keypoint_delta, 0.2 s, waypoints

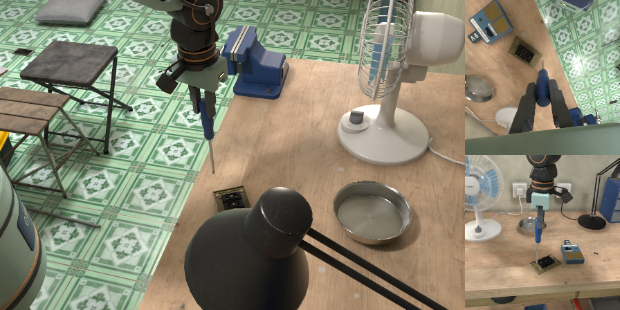R -82 560 694, 0 100 0, -86 0 51, 19. Camera 775, -4 69 72, 100 5 0

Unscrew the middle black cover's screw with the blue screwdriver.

R505500489475501502526501499
